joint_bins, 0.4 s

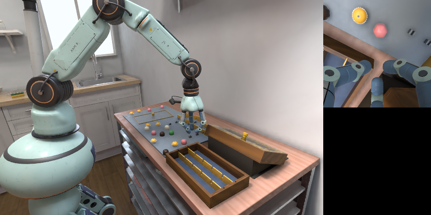R joints 28 33 97 4 43 -29, 447 -249 90, 0 -2 -100, 100 -2 0, 20, tips 0 -18 146, 15 9 146, -16 9 147. Torso joints 279. Base. Camera 28 -789 425, 44 84 -32, 87 -48 -8

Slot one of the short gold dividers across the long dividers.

98 147 89 122 147 162 36 128 128 128 128 128 128 128 128 128 128 128 128 128
